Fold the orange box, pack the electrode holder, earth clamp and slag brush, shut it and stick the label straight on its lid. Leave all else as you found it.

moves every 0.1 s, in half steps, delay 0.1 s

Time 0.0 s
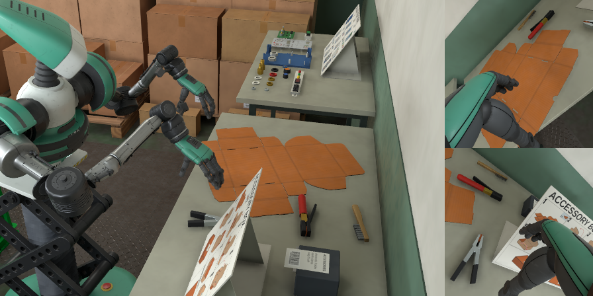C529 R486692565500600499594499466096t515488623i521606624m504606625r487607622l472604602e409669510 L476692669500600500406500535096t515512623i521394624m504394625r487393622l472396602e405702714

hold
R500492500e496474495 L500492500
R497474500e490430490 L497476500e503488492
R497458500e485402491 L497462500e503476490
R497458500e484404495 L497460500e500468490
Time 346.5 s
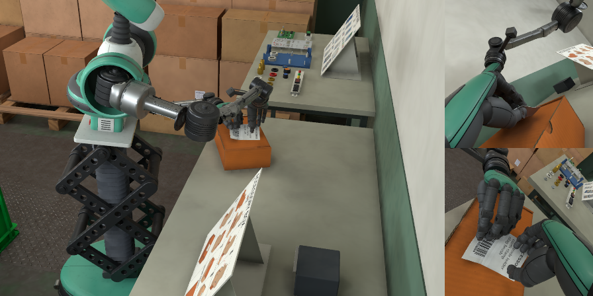C529 R529712681500600498500502600031t515524624i521569626m504570626r488570621l473573609e486661589 L510713683535551422472586543000t515458624i520447625m504447625r488451621l472449610e407717739

R499528504
R500520503
hold
Rm500501500
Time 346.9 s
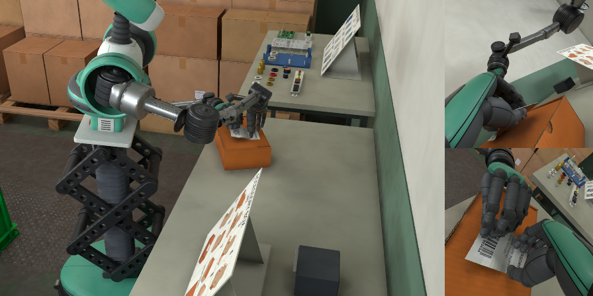C529 R529715682500600499500501600031t515524624i521570625m504569625r488570621l473573609e486663589 L510713683535551421472586543000t515459624i520447625m504448624r488451621l472449610e407717739

hold
R502504501
R502508501
R502514501m500502500
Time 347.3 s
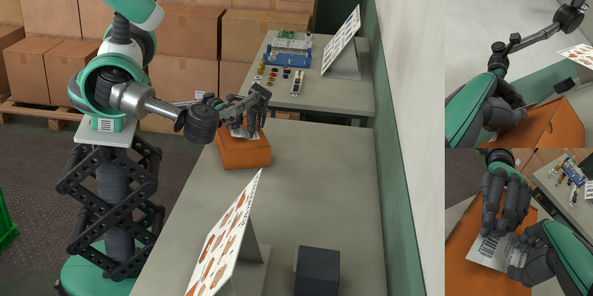C529 R529716681500600499500501600031t515524624i521570625m504569625r488570621l473573609e486663589 L510713683535551421472586543000t515459624i520447625m504448624r488451621l472449610e407717739

R502516501
R503516502m500502501
R503518500 Lt502487495i501509496m500501499r499500500
R503520500
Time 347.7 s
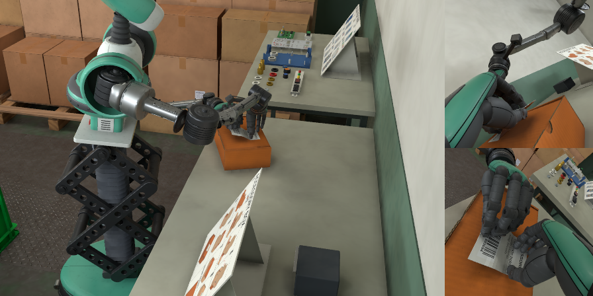C529 R529717682501600500500500600030t515524624i521568625m504569624r488570621l473573609e486663589 L510713683535551421472586543000t515461625i520447625m504448624r488452621l472449610e407717739

R501520498i500503501
R501522498m500503502
hold
Ri500504501 Li499508497r501501500
Rt500501500m499504502
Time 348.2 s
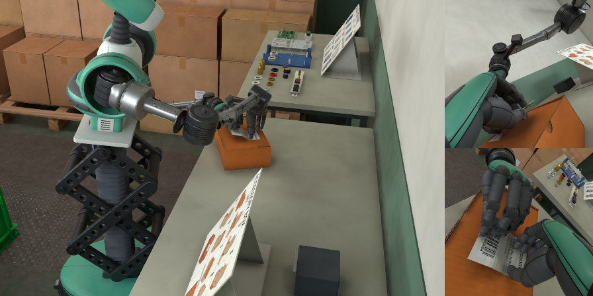C529 R529717682501600500500500600030t515523624i521568625m504569624r488570621l473573609e485664589 L510713683535551422472586543000t516461625i522448625m504449623r487452621l472449610e407717739

Ri500505501
hold
Ri500506501m499505503
R503524500t500501500
hold
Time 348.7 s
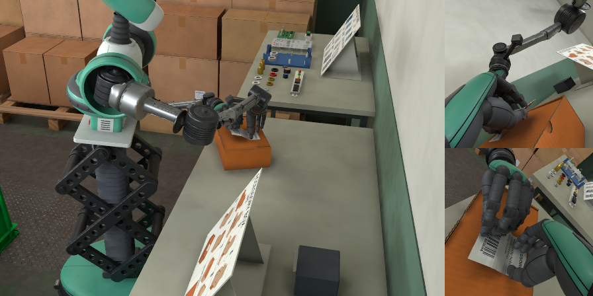C529 R529717682501600500500500600030t515524624i521568625m504569624r488570621l473573609e485664589 L510713683535551422472586543000t516461625i522447625m504449623r488452621l472449610e407717739

R504524498499500502500i500507501m500505503
Rm500506503
hold
Ri500505501
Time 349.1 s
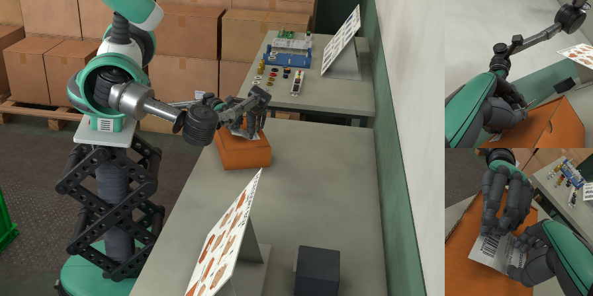C529 R529717682501600501500499600031t515524624i521571625m504569625r488570621l473573609e485664589 L510713683536551422472586543000t516461625i522448625m504449623r488452621l472449610e407717739

Rm499506503
Rt499500500
Ri500504501
R503526500m499507503 Lt501489496i499506498
L500500503t500496499i500502499
L501498506t500501500i500499500m500499500r500499500l500499500
Rm499507504 L502496507t500501500i500498500m500498500r500498500l500498500
